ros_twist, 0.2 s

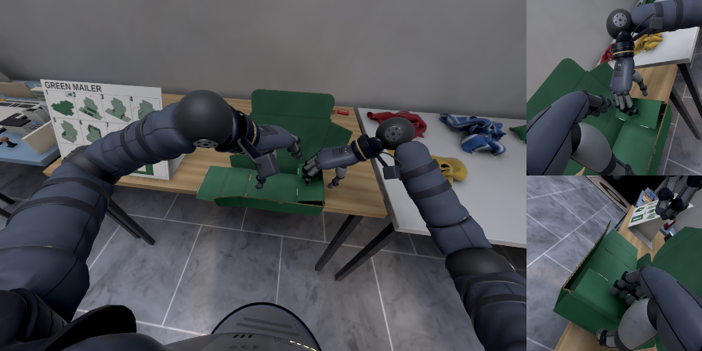R 504 -106 861, 1 11 -99, 1 99 11, 53, tips 15 13 124, 21 80 125, 3 83 126, -13 81 122, -28 82 110. L 424 17 987, 13 -11 -99, -73 67 -16, 96, tips 15 12 123, 21 -106 124, 4 -106 125, -12 -107 121, -28 -104 102. Base. Head 8 49. Camera 125 11 1302, 65 9 -75, 14 -99 0

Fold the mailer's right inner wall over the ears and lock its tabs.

right_twist: {linear: {x: 0.000, y: 0.000, z: 0.000}, angular: {x: 0.00, y: 0.00, z: 0.00}}
right_gripper: {position: 0.052}
right_thumb: {thumb_x: 0.000, thumb_y: 0.000, thumb_z: 0.000}
right_index: {index_x: 0.000, index_y: 0.000, index_z: 0.000}
right_middle: {middle_x: 0.003, middle_y: -0.005, middle_z: -0.003}
right_ring: {ring_x: 0.000, ring_y: 0.000, ring_z: 0.000}
right_little: {little_x: 0.000, little_y: 0.000, little_z: 0.000}
left_twist: {linear: {x: -0.152, y: -0.012, z: -0.181}, angular: {x: 0.15, y: 0.19, z: -0.22}}
left_gripper: {position: 0.096}
left_thumb: {thumb_x: 0.000, thumb_y: 0.000, thumb_z: 0.000}
left_index: {index_x: 0.000, index_y: 0.000, index_z: 0.000}
left_middle: {middle_x: 0.000, middle_y: 0.000, middle_z: 0.000}
left_ring: {ring_x: 0.000, ring_y: 0.000, ring_z: 0.000}
left_little: {little_x: 0.000, little_y: 0.000, little_z: 0.000}
cmd_vel: {linear: {x: 0.000, y: 0.000}, angular: {z: 0.00}}
head: {pan: 0.00, tilt: 0.00}
